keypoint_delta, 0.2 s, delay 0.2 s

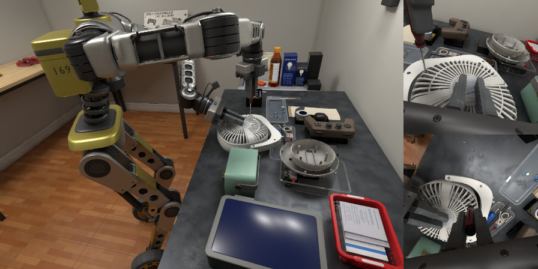R 153 358 760, 2 100 0, 81 -1 59, 14. L 104 428 689, 89 38 -25, -27 0 -96, 16. Base. Camera 1271, -5 57 82, 100 8 0

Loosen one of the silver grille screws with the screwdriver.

R502506500527499501469500501 L501506502497507501497507501 B500500500
